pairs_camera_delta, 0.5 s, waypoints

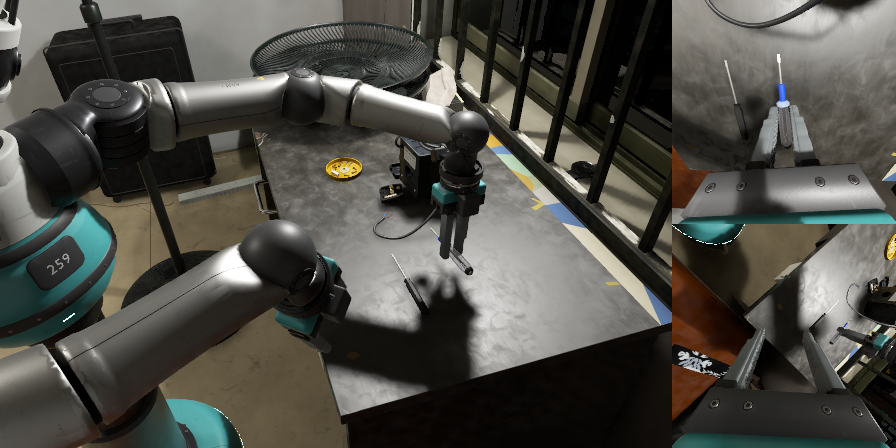R -4 123 665, 21 40 89, 37 -88 31, 56. L 207 46 938, 3 81 58, 93 -23 28, 16. Camera 698, -6 -76 -64

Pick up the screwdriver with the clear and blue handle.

R: position x=+34 y=-35 z=+65 rotation rx=+20.3 ry=+3.3 rz=-10.5 | L: position x=-97 y=+4 z=-65 rotation rx=-18.4 ry=+24.5 rz=+19.9 grip=-16
